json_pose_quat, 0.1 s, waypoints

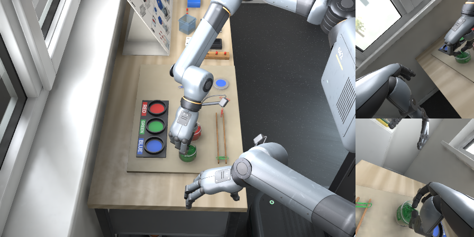R 535 -6 813, 0 0 -100, 50 87 0, 0, tips 17 33 108, 24 53 109, 6 45 63, -14 43 56. L 471 219 911, 1 0 -100, -100 9 -1, 96, tips 17 13 122, 29 -106 123, 6 -107 125, -18 -107 121. Camera 565 736 1818, -1 -65 -76, -100 1 0
{"right": {"position": [0.535, -0.006, 0.813], "rotation": [0.003, 0.259, 0.966, 0.000], "gripper": 0.000, "thumb": [0.017, 0.033, 0.108], "index": [0.024, 0.053, 0.109], "middle": [0.006, 0.045, 0.063], "ring": [-0.014, 0.043, 0.056]}, "left": {"position": [0.471, 0.219, 0.911], "rotation": [0.004, -0.674, 0.738, -0.002], "gripper": 0.096, "thumb": [0.017, 0.013, 0.122], "index": [0.029, -0.106, 0.123], "middle": [0.006, -0.107, 0.125], "ring": [-0.018, -0.107, 0.121]}}

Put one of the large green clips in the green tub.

{"right": {"position": [0.534, -0.007, 0.814], "rotation": [0.001, 0.262, 0.965, -0.001], "gripper": 0.004, "thumb": [0.017, 0.030, 0.108], "index": [0.024, 0.056, 0.109], "ring": [-0.013, 0.042, 0.057]}, "left": {"position": [0.470, 0.218, 0.911]}}
